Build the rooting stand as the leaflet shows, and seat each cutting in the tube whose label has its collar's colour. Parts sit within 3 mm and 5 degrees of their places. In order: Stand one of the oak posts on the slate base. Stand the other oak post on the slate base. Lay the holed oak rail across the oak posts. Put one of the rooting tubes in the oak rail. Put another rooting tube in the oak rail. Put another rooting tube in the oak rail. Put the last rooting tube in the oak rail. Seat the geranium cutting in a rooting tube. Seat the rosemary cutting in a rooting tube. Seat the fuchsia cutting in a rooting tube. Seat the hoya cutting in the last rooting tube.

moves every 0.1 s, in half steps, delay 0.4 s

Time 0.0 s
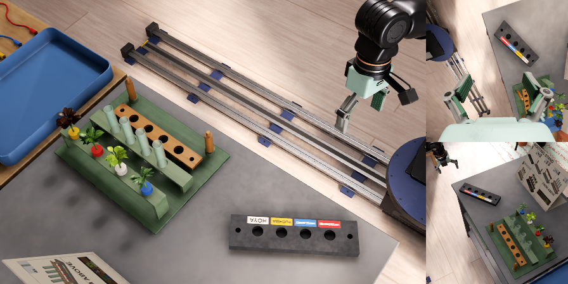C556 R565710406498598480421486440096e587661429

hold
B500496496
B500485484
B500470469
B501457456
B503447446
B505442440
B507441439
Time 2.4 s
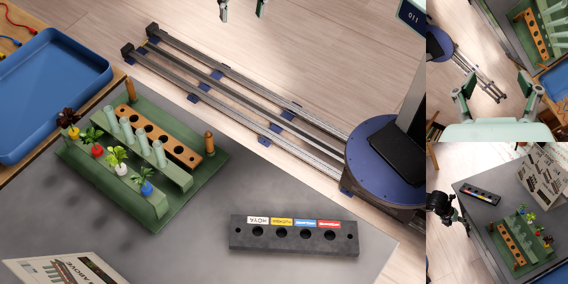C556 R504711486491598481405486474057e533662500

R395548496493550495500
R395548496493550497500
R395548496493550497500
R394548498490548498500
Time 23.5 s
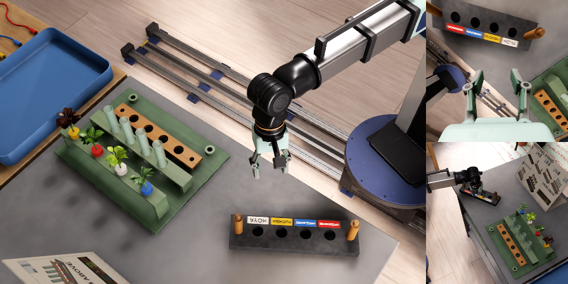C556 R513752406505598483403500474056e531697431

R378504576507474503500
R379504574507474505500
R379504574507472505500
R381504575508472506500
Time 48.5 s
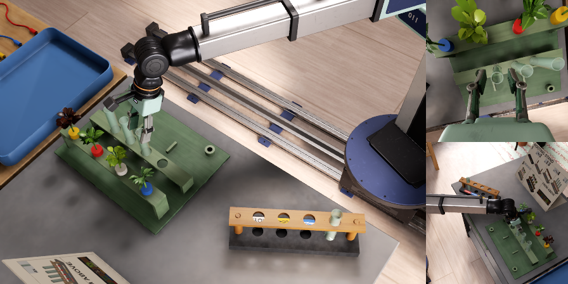C556 R440755432474594478436500577044e478702453

R500500500500500500460
R500500500500500500460
R500500500500500500460
R500500500500500500467
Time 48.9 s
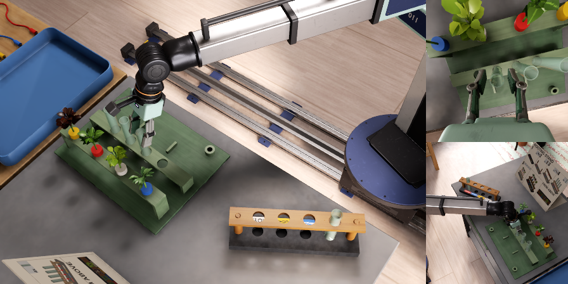C556 R440758432473594478436500577044e478704453

hold
hold
hold
hold
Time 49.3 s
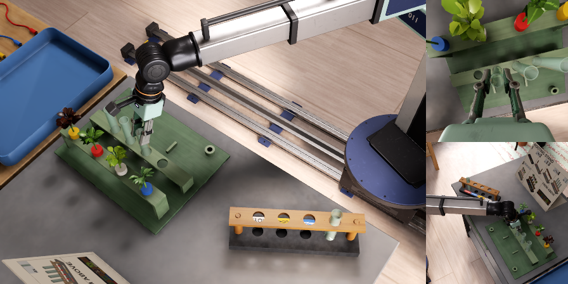C556 R440758432473594478436500577025e478704453

R500476500
R500452500
R500420500
R503402499500498500500
R512394492500494500500
R527394483500490500500
R555408469500488500500
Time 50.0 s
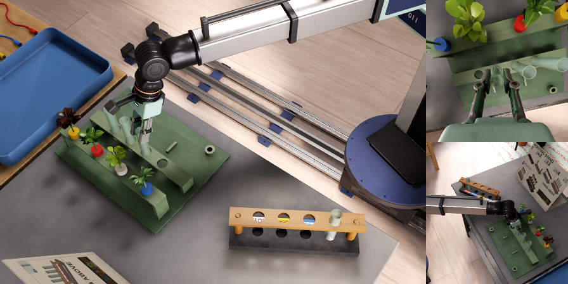C556 R440753432473594478436500577025e478698453

R581430454500486500500
R603456444498484499500
R614476438498484499500
R618486433500484500500
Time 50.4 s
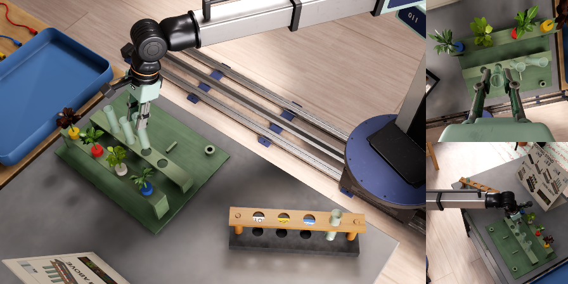C556 R442736430474594478434500575025e481683451

R621492432500484500500
R621494432500484500500
R623494433498484499500
R621494432500484500500
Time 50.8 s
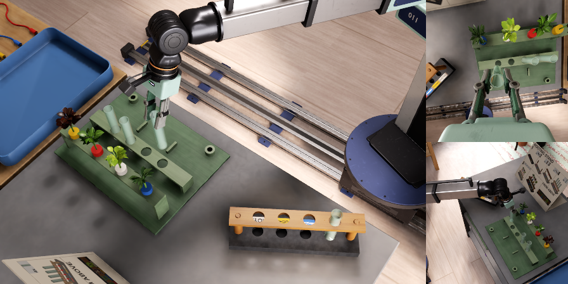C556 R461728420476594475427500568025e497678444

R621492432501484498500
R621492432501484498500
R621492432498484499500
R623494433498484499500
